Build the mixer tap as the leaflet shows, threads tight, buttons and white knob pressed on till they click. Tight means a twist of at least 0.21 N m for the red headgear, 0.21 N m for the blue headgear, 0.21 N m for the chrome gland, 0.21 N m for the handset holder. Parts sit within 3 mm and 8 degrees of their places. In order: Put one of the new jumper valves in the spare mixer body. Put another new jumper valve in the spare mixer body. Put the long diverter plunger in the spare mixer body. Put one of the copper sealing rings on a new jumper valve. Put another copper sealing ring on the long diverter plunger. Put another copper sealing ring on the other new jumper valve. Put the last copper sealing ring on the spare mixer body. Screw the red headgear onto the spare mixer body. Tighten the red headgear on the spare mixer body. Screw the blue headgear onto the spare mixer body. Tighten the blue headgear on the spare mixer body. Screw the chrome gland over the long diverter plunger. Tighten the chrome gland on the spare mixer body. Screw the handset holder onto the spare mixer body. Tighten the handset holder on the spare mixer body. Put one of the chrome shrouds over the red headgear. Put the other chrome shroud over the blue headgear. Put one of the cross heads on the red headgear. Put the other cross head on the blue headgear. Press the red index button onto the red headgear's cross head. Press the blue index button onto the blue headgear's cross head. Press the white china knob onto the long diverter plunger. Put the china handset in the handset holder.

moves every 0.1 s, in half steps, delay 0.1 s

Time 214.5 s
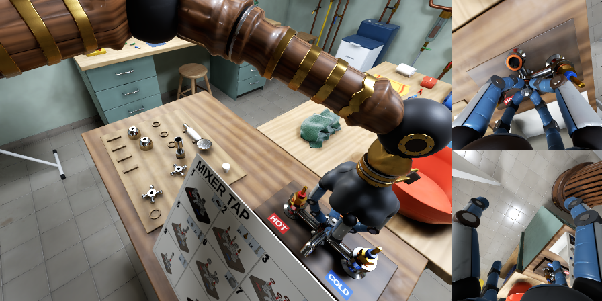C546 R569562157500600500459500591196t500390679i609500679m500609679r391500679e504497237 L562616305501600500580499441025t500522678i521501678m500477678r477500678e466518341

L495502499500594500500t499491495r508500496
L495502499500594500500t499491495
L495502499503592501500t499491495
L496502500503592501500t499491495
L496502500500594500500t499491496
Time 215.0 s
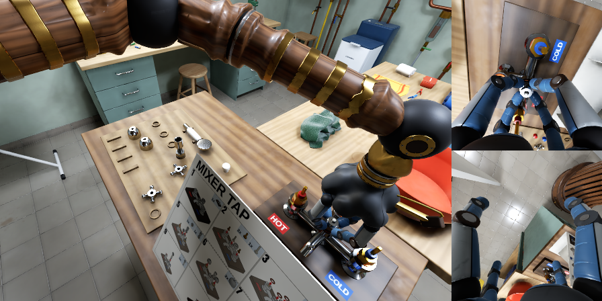C546 R569562157500600500459500591196t500390679i609500679m500609679r391500679e503497237 L562616305500600500504500400025t500522678i521500678m500477678r478500678e466520342

L496502500500594500500t499491496
L496502500500592500500t499491496
L496502500500592500500t499491496
L498502501500594500500t499492496
L498502501503594501500t499492496
